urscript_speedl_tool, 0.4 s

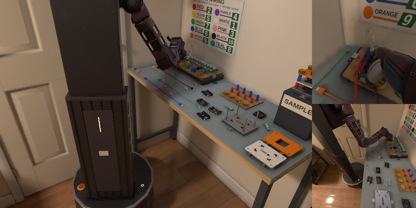R 144 571 1509, -31 84 44, 83 1 56, 2, tips 16 29 90, 16 50 92, 6 37 56, -9 35 49, -18 34 44. Base. Camera 1446, 0 53 85, 100 -1 0

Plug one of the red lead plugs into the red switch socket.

speedl(in_tool([-0.009, 0.001, -0.016, 0.00, 0.00, 0.00]), a=5)
rq_move(228)
set_thumb([-0.003, -0.020, 0.005])
set_index([-0.004, 0.020, 0.005])
set_middle([0.000, -0.003, 0.008])
set_ring([0.000, -0.001, 0.006])
set_little([-0.001, 0.000, 0.004])
set_base([0.000, 0.000, 0.000])
